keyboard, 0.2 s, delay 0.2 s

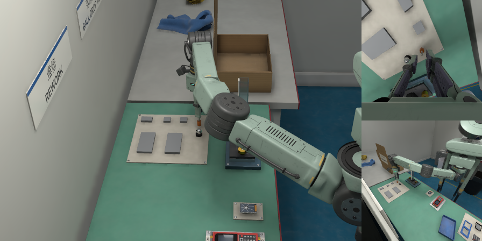R 26 991 1435, 0 100 0, 58 1 82, 20. Base. Camera 1059, -2 58 81, 100 4 0

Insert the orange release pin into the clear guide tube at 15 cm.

-
